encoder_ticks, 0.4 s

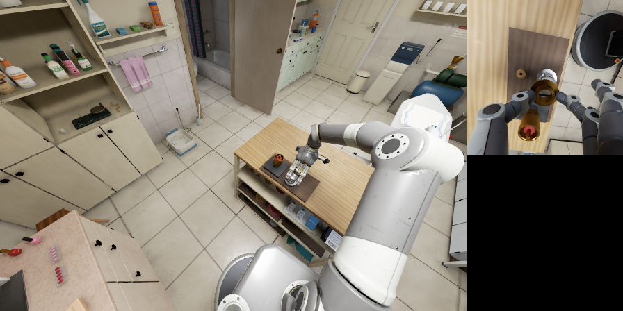R joints -2 51 25 87 -40 58 -160, 640 204 172, -2 0 -100, -100 0 2, 38, tips 0 -30 175, 30 95 176, 0 30 178, -30 96 176. Torso joints 919. Base. Camera 0 202 942, 49 37 -78, 60 -80 0
2022,2624,2330,3035,1593,2705,232,38,0,-30,175,30,95,176,0,30,178,-30,96,176,919,0,0,2048

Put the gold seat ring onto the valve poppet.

1923,2685,2342,2860,1556,2837,165,23,0,-19,172,30,95,176,0,11,172,-30,96,176,919,0,0,2048
